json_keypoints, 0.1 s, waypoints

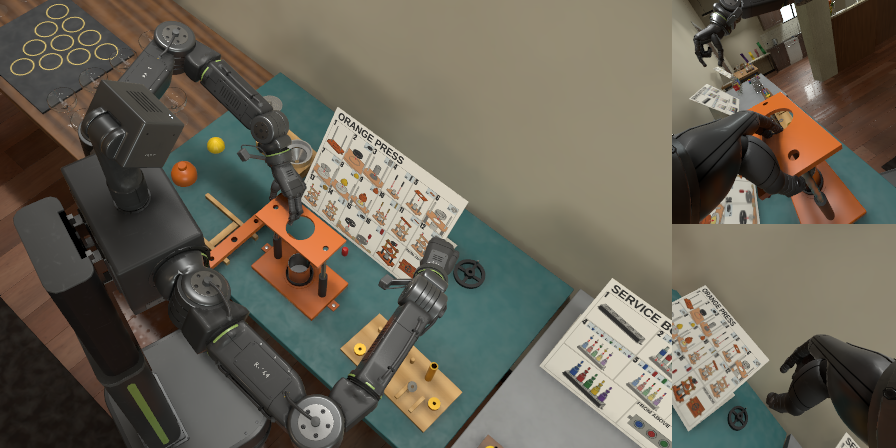R 544 -319 378, 34 24 -91, 75 52 42, 19, tips 12 18 104, 13 61 105, 5 36 62, -8 33 56, -18 33 50. L 375 13 241, -29 -17 -94, -19 97 -12, 50, tips 13 -8 105, 19 -76 106, 4 -66 105, -8 -36 47, -18 -35 43. Base. Camera -42 -756 1622, 31 42 -85, 84 -54 5
{"right": {"points": [502.2, -348.2, 486.7, 529.1, -329.5, 369.7, 558.0, -309.4, 385.9], "thumb": [12.4, 17.5, 104.1], "index": [12.7, 61.5, 105.4], "middle": [5.0, 36.3, 62.2], "ring": [-8.4, 33.4, 55.6], "little": [-18.0, 32.9, 50.0]}, "left": {"points": [409.4, 34.1, 353.8, 367.9, 47.5, 236.7, 381.4, -20.6, 245.0], "thumb": [12.6, -8.4, 104.5], "index": [19.4, -75.9, 105.6], "middle": [4.4, -65.7, 104.7], "ring": [-8.3, -36.3, 47.2], "little": [-18.2, -34.7, 42.9]}, "base": [0.0, 0.0, 0.000]}

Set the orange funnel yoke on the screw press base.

{"right": {"points": [502.0, -348.6, 486.6, 529.0, -329.4, 369.7, 557.8, -309.3, 386.1], "thumb": [12.5, 17.4, 104.2], "index": [12.7, 61.2, 105.3], "middle": [4.9, 36.6, 61.8], "ring": [-8.5, 33.4, 55.0], "little": [-17.5, 33.0, 49.1]}, "left": {"points": [409.0, 34.4, 344.7, 368.9, 40.5, 228.5, 379.7, -13.1, 235.0], "thumb": [12.7, -31.3, 101.6], "index": [18.8, -60.4, 105.4], "middle": [5.3, -54.2, 101.7], "ring": [-8.4, -35.6, 46.9], "little": [-17.7, -33.9, 43.6]}, "base": [0.6, 0.2, -0.001]}
